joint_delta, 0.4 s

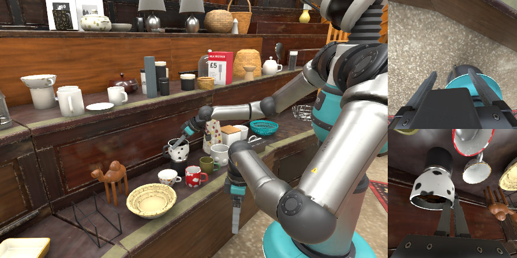R joints 35 31 -35 71 26 -50 30, 598 -260 165, 66 -2 -75, 10 99 6, 7. L joints 29 37 -66 114 41 -92 66, 277 93 110, 0 0 -100, 0 -100 0, 80. Torso joints 20. Camera 251 692 631, 24 -90 -35, -97 -25 -1

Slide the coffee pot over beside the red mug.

R508626437487940573004493 L501500500501500498501500 T499
